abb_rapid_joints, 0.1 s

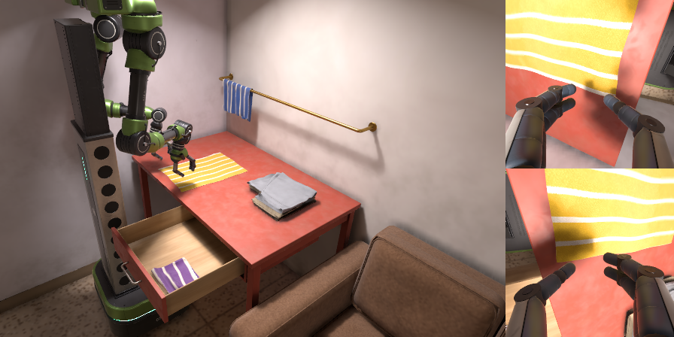R joints -31 -25 111 9 -103 28, 270 -109 879, 34 3 -94, 94 7 34, 40, tips 0 -29 145, 12 28 146, -12 28 146. L joints -31 -29 113 11 -100 36, 252 124 880, 35 2 -94, -94 -7 -35, 40, tips 0 29 145, 12 -28 147, -12 -28 147. Torso joints 792. Base. Camera -394 -1556 1747, 53 70 -47, 81 -58 4
T_ROB_R: MoveAbsJ [-31.4,-25.5,110.7,9.3,-102.8,27.5], vmax, fine, tool0;
T_ROB_R: g_MoveTo 40.2;
T_ROB_R: Set_thumb [0.0,-29.4,145.2];
T_ROB_R: Set_index [11.5,27.7,146.5];
T_ROB_R: Set_middle [-11.5,27.9,146.5];
T_ROB_L: MoveAbsJ [-31.1,-28.9,112.8,11.5,-99.9,35.6], vmax, fine, tool0;
T_ROB_L: g_MoveTo 40.1;
T_ROB_L: Set_thumb [0.0,29.1,145.4];
T_ROB_L: Set_index [11.5,-28.0,146.8];
T_ROB_L: Set_middle [-11.5,-28.1,146.7];
Set_torso [792.4];
Set_base [0.0,0.0,0.0];

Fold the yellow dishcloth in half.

T_ROB_R: MoveAbsJ [-28.3,-23.4,109.9,8.2,-104.6,24.6], vmax, fine, tool0;
T_ROB_R: g_MoveTo 40.0;
T_ROB_R: Set_thumb [0.0,-29.6,145.2];
T_ROB_R: Set_index [11.5,27.8,146.4];
T_ROB_R: Set_middle [-11.5,28.0,146.4];
T_ROB_L: MoveAbsJ [-28.3,-26.7,112.0,10.6,-101.9,33.2], vmax, fine, tool0;
T_ROB_L: g_MoveTo 40.3;
T_ROB_L: Set_thumb [0.0,29.6,145.4];
T_ROB_L: Set_index [11.5,-28.1,146.7];
T_ROB_L: Set_middle [-11.5,-28.3,146.6];
Set_base [0.0,-0.1,0.0];
